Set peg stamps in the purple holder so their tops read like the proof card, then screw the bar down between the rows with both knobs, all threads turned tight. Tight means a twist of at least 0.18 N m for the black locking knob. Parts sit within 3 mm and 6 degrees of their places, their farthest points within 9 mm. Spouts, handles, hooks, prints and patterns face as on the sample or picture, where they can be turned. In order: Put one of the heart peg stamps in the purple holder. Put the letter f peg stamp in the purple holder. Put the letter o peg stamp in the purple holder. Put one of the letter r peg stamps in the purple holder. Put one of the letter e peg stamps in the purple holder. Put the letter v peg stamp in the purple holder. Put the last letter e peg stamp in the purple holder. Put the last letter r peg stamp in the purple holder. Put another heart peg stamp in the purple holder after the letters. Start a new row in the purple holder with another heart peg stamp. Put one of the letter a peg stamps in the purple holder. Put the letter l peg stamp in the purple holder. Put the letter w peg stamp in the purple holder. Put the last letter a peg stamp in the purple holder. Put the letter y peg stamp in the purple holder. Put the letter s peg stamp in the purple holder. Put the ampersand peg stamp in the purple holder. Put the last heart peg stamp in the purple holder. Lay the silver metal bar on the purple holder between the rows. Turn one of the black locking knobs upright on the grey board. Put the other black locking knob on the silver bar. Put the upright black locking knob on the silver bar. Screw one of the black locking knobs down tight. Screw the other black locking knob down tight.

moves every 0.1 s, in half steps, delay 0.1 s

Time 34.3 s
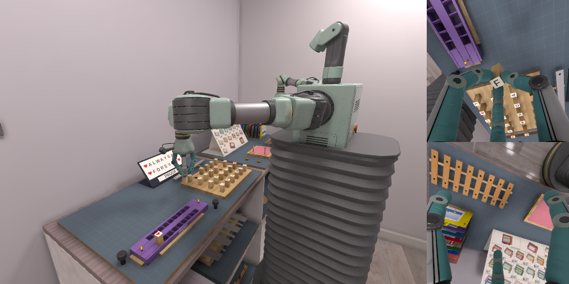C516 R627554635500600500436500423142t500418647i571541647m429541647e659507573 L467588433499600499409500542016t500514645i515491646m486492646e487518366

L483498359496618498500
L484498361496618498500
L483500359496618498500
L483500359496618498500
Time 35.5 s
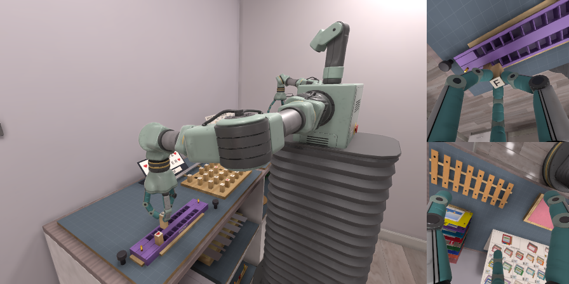C516 R627554635500600500436500423142t500418647i571541647m429541647e658507573 L459597375499600497550503587016t500514645i515491646m486492646e512526332

hold
L502502499
L502498499501500502500
L502498499i494501498
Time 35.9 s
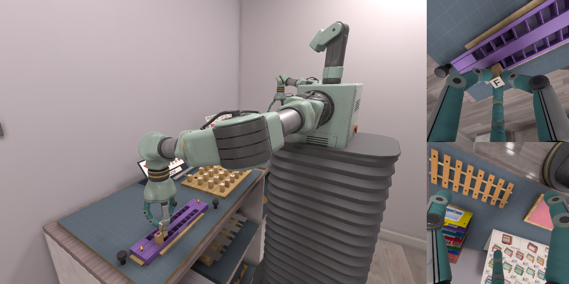C516 R626554635500600500436500423142t500418647i571541647m429541647e658507573 L458602374499600497553503585017t500515646i516491646m486492647e512526332

hold
hold
L503498498503500498500
L503500498504500495500
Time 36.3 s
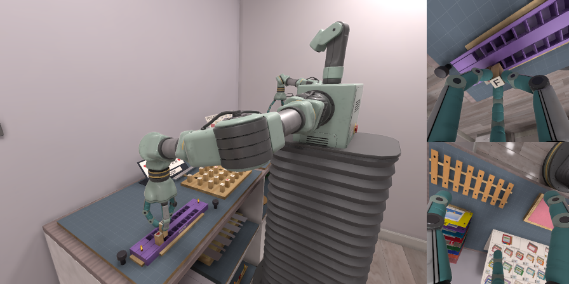C516 R627554635500600500436500423142t500418647i571541647m429541647e658507573 L458602374498600497553503585017t500515646i516491646m486492647e512526332

L505506497
L503512498
L503520498502500499500
L502526499
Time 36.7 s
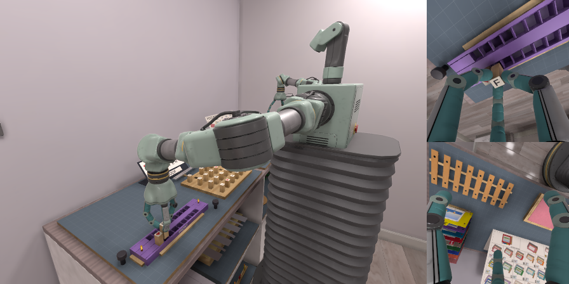C516 R627554635500600500436500423142t500418647i571541647m429541647e658507573 L459603374501600499553501585017t500515646i516491646m486492647e512526332

L502526499
L502522499
L502514499
hold
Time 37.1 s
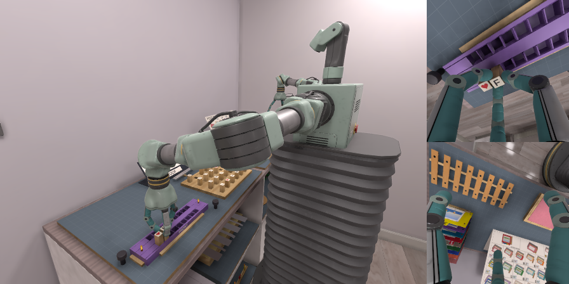C516 R627554635500600500436500423142t500418647i571541647m429541647e658507573 L459607374501600499553500585017t500515646i516491646m486492647e511526333

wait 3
L502496499t500499500i497500499m504501499
Lt500499500i499500500m501500500
L502494499t500502500i501499500m499499500
L502490499t500503500i502499500m498499500
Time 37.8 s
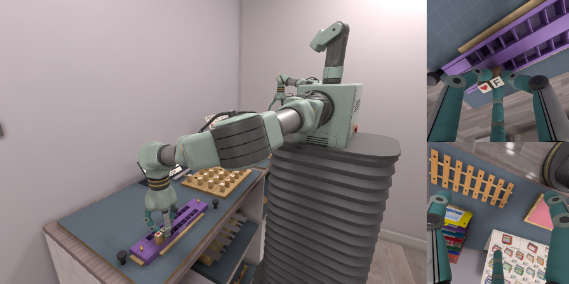C516 R627554635500600500436500423142t500418647i571541647m429541647e658507573 L459607374501600499553500585018t500515646i516491646m485492647e511526333

L503468501t500505500i504498500m497498500
L507446508t500509500i507496500m492496499
L528438539m493496499
L551444576t500506500i503498500m495497500
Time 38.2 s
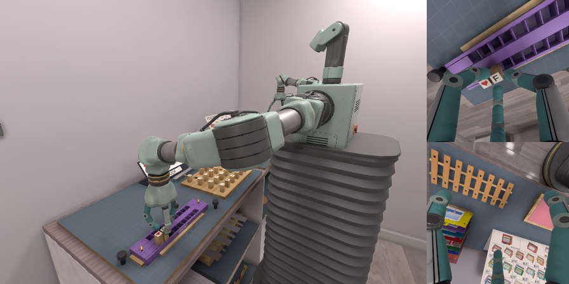C516 R626554635500600500436500423142t500418647i571541647m429541647e658507573 L459603375500600499553500585030t500522646i521488646m481489647e512526332

L575462614
L587476634
L596488645
L600494648
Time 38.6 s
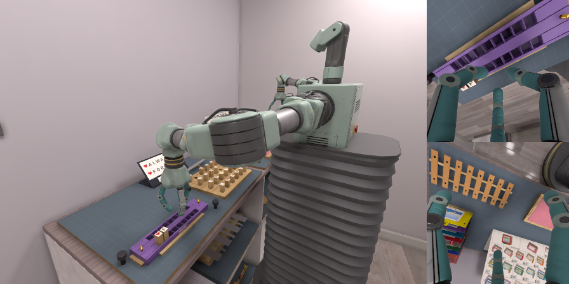C516 R627554635500600500436500423142t500418647i571541647m429541647e658507573 L469597391500600499553501585037t500526646i523487646m477487647e510525334

L601498650e425484583
Re496496500 L602498647e419482600
L600498648e413484618
L602498647e413486634
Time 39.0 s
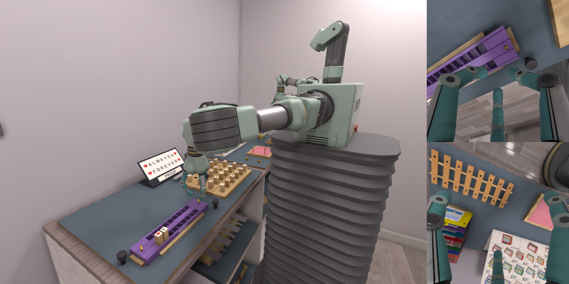C516 R627554635500600500436500423142t500418647i571541647m429541647e658507573 L484597413500600499553501585037t500526646i523487646m477487647e500523345

L600498648e416490653
L600496648
L600498648
L600498648503500501500
